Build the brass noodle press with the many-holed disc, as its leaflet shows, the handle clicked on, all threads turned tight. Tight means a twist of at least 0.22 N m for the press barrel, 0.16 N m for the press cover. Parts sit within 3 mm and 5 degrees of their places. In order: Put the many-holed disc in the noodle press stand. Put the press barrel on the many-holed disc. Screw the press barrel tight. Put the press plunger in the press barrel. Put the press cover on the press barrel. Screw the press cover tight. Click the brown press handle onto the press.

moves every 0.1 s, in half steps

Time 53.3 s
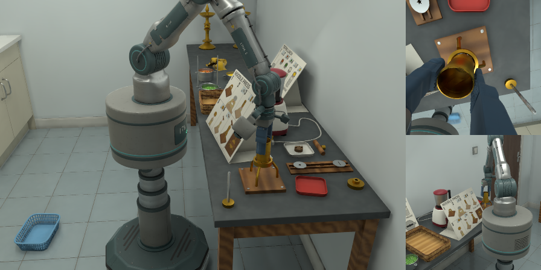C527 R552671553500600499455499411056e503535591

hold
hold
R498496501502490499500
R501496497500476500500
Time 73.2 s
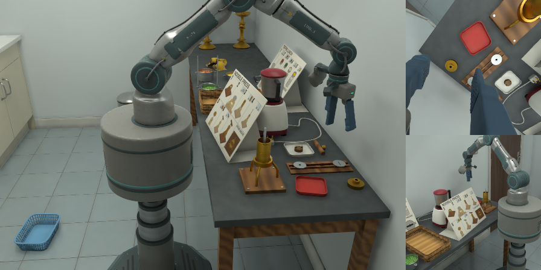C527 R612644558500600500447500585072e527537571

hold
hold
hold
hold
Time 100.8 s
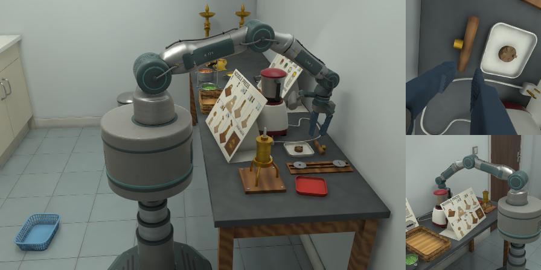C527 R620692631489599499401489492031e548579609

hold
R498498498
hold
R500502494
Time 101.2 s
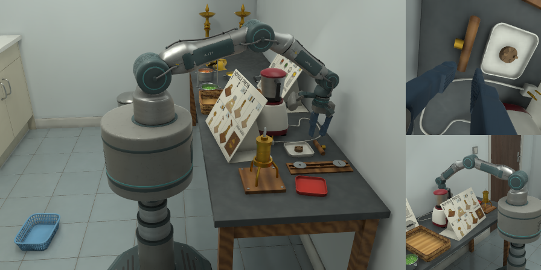C527 R620692631490599499401490492031e548579609

R506510486
R510524482
R506534486
R502534494
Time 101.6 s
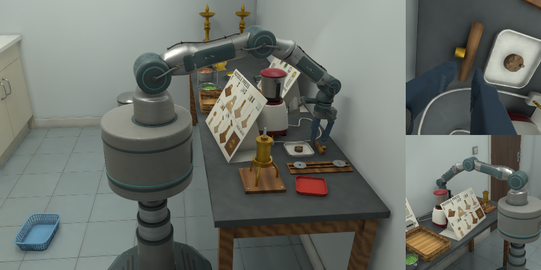C527 R622698628489599499401489492031e549584608

R500530498
R500524500
R500516500
R502508500
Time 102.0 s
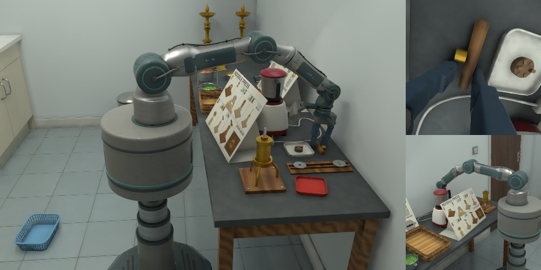C527 R622703628489599499401489492031e550589608

R500504500
R500500498
hold
R498498498500500500469
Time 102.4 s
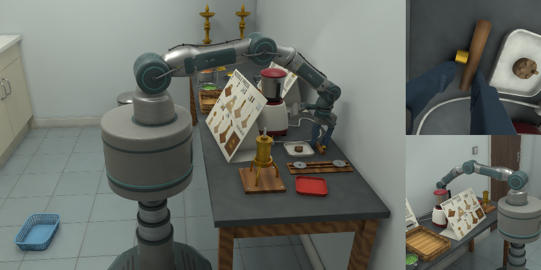C527 R623704628490599499401489492031e550591608

hold
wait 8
R498498498
hold
hold
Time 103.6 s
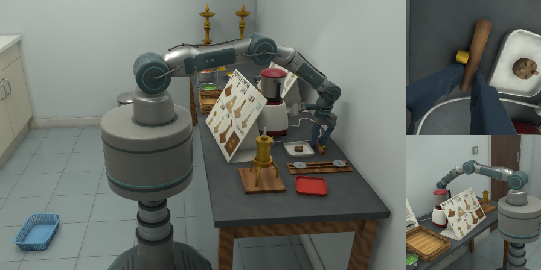C527 R623704628489599499401489492018e551591608

R498470498
R496438496
R482408484500502502500
R462400468498504506500
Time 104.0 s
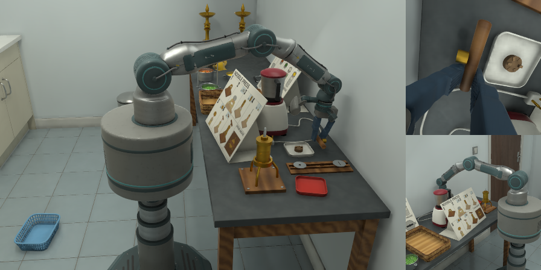C527 R621693627489599499401489493018e549580607

R444400451498506508500
R430408440498510512500
R427412437507522518500
R431414437516536525500
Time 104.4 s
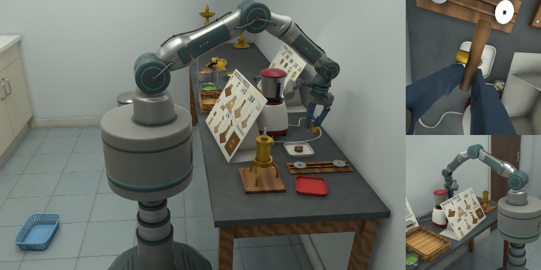C527 R608673615482598502402482502018e541558599

R433414436525546530500
R436416435532554535500
R439418435538556538500
R439420435540556538500
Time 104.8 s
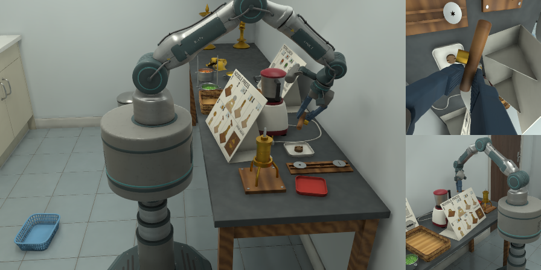C527 R594656601466588533415456530018e536547581

R440424433542556537500
R441426430545556536500
R440432428550554535500
R441438426552554533500
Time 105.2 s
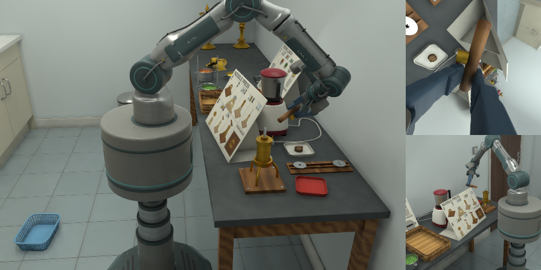C527 R581640586469561573446425539018e530543560

R442444426554554533500
R442452426554554533500
R444466430553552530500
R449478434553548528500
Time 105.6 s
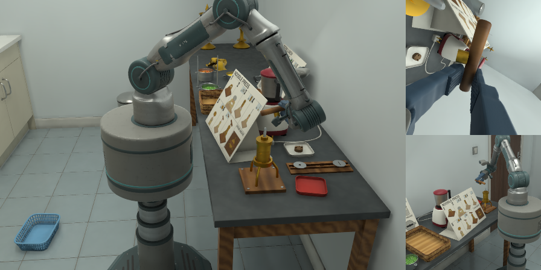C527 R569631569495521598479404520018e521545539

R458496446548540524500
R467514457541532520500
R480524475531520516500
R490526490520512509500
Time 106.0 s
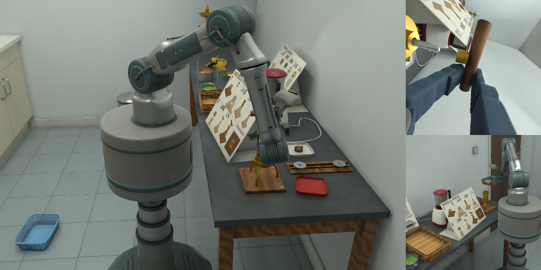C527 R562633559518491598496400492018e519555524

R496516499508504506500
hold
hold
hold
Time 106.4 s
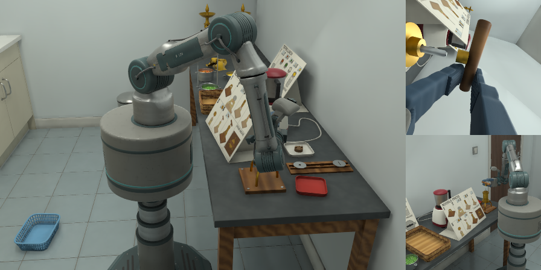C527 R562635559520488597499401488018e519558523

hold
hold
R499498504
hold
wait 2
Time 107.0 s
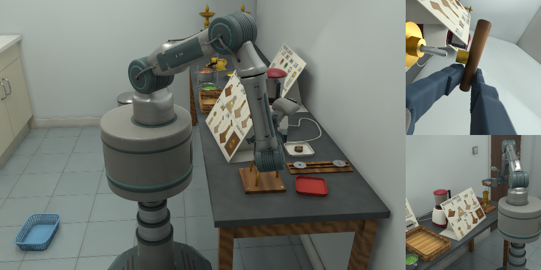C527 R562635559520488597499401488018e519558523

R497496497500520500500
R497498492501540499500
R493498486501548498500
R495498486501546498500
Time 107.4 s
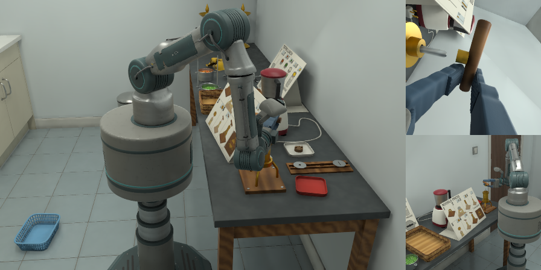C527 R562635557547486587494401487018e514555520

R496498486502544497500
R496500489503542495500
R496500494501526496500
hold
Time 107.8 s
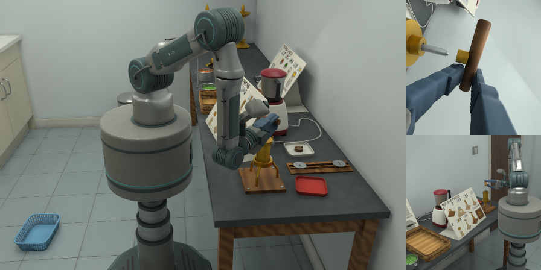C527 R562636555566483573488401488018e510554517

hold
hold
R497504503500500502500
R499510504499500504500
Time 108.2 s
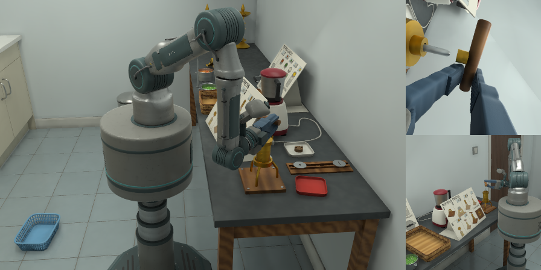C527 R562637555566484573489401488018e510554517

R499512504499500504500
R500512502
R498512501
R498512501
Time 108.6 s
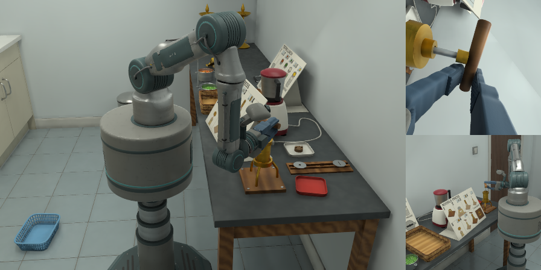C527 R562640555566485574490401489018e511556516

R497512503
R497512503
R498512501
R498512501
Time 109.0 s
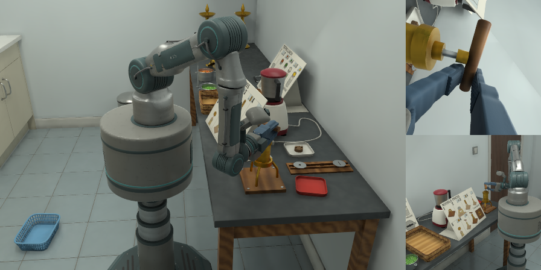C527 R562643555566485574490401489018e512559515

R497512503
R499516504498500501500
hold
R497514503
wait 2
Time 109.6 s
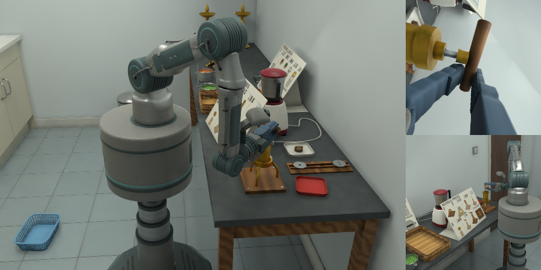C527 R562643555566485573490401488018e513560515

R497504503
R497494503
R497484503
R495476503
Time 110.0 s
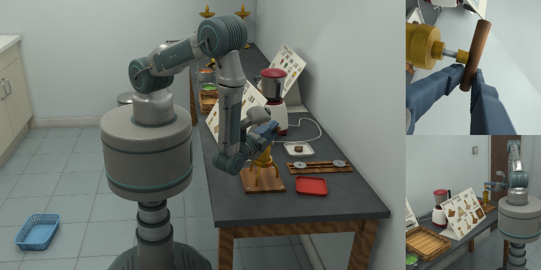C527 R562642555566486574491401490018e512558516

R496474501
R496476501
R498484501502500500500
hold
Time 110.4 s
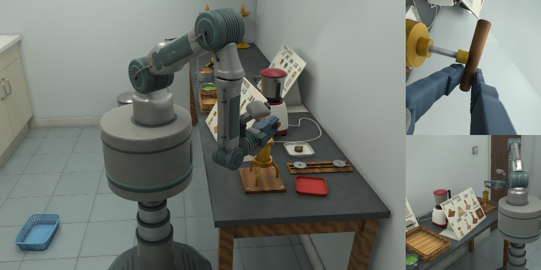C527 R562638555566486574491401490018e510554517

hold
R498506501502500500500
R497516503
R497518503
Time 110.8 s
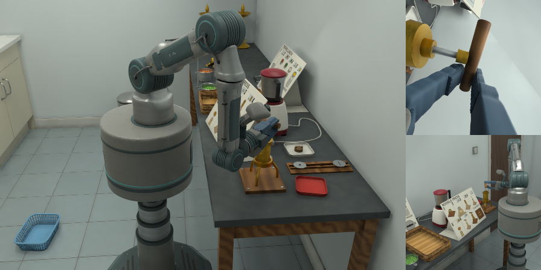C527 R562639555566486574491401489018e511556516

R497514503
R498510501
R498506501
R498502501
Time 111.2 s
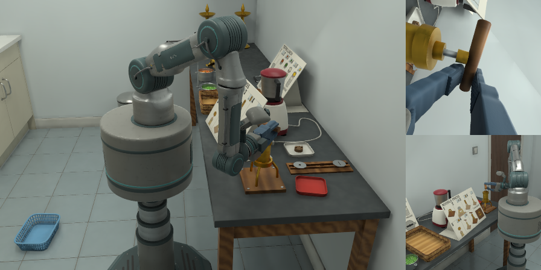C527 R562643555566486574491401489018e512559515

hold
R497500503
hold
R497500503500500500516
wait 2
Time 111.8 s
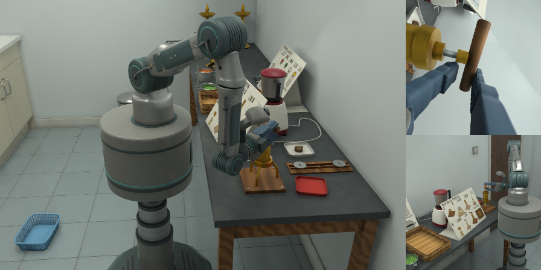C527 R562643555566486573490401489034e512559515

hold
R496500499
R488496491
R479492478
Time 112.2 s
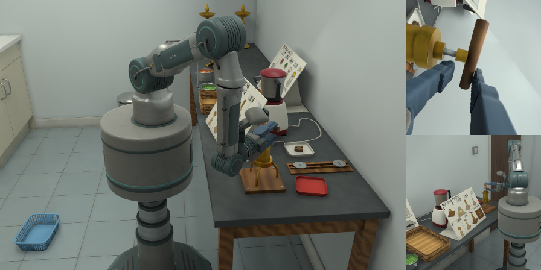C527 R561643554566486573491401489034e511559514

R464492464
R452494453
R448496446
R448496444
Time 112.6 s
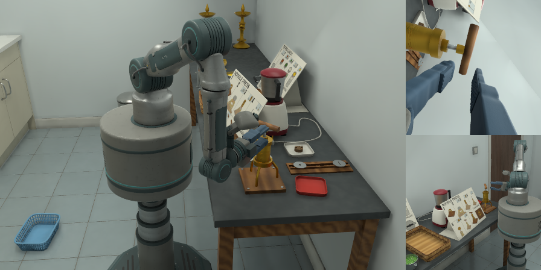C527 R551642543567486573491401489034e502558507

R451496449
R456498454
R462500462
R467500467
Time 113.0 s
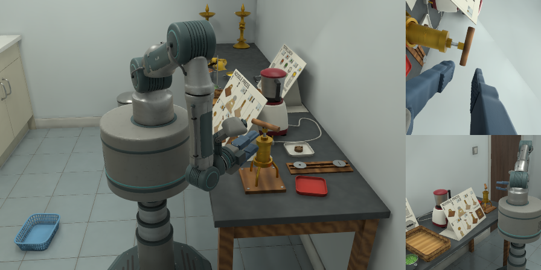C527 R542642533566486573491401489034e492559502

R475504475
R482506483
R490504491
hold
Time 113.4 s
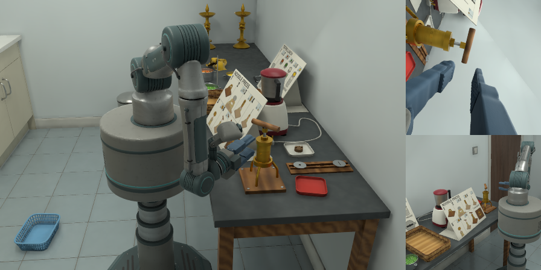C527 R539644529566486573491401489034e488561499

hold
R497496503
hold
hold
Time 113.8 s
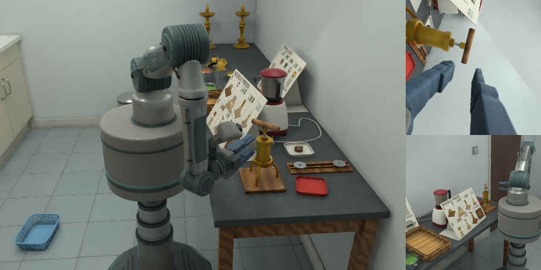C527 R538643529566486573491401489034e488560499

hold
hold
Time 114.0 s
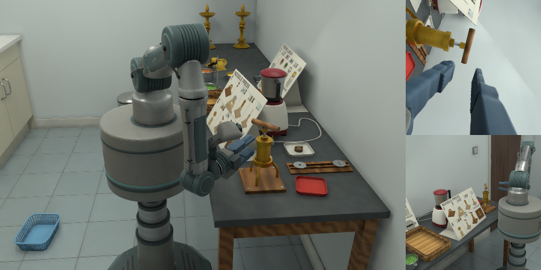C527 R538643529566486573491401489034e488560499

hold
hold
hold
hold
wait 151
done
